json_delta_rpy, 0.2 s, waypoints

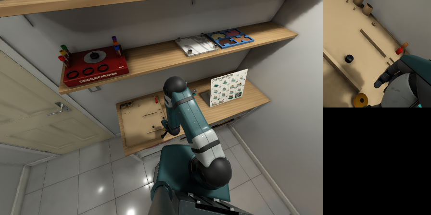R 359 219 59, 0 0 -100, 83 56 0, 25, tips 15 19 124, 15 74 126, 6 43 74. Base. Head 10 58. Camera 7 184 963, 52 9 -85, 17 -99 0

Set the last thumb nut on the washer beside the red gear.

{"arm": {"position": {"x": 0.9, "y": 0.3, "z": -21.1}, "rotation": {"roll": 0.0, "pitch": 0.1, "yaw": 0.4}, "grip": 0.24, "thumb": {"thumb_x": 0.1, "thumb_y": 0.3, "thumb_z": 0.0}, "index": {"index_x": 0.0, "index_y": -1.0, "index_z": 0.0}, "middle": {"middle_x": 0.0, "middle_y": 0.0, "middle_z": 0.1}}, "base": {"forward": -0.1, "left": 0.0, "turn_left": 0.0}, "head": {"pan": 0.1, "tilt": 0.0}}
